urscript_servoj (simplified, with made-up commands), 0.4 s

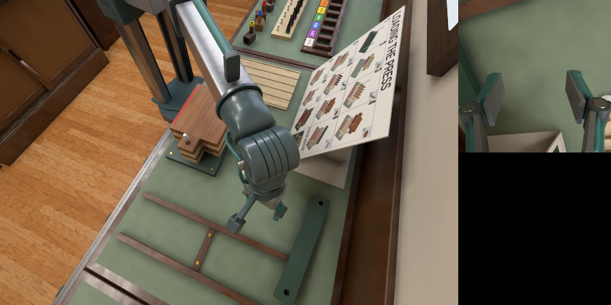R joints 31 89 243 245 2 -81 59, 888 -504 83, 13 -4 -99, -99 1 -13, 62. Torso joints 641. Base. Camera 902 -627 580, -30 34 -89, 81 59 -4
servoj([0.5482, 1.5478, 0.243, 0.245, 0.0291, -1.4167, 1.0295])
rq_move(92)
set_torso([0.641])
set_base([0.000, 0.000, 0.0000])

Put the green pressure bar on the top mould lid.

servoj([0.5124, 1.5374, 0.275, 0.277, -0.0747, -1.4876, 1.1016])
set_base([0.000, 0.000, 0.0001])
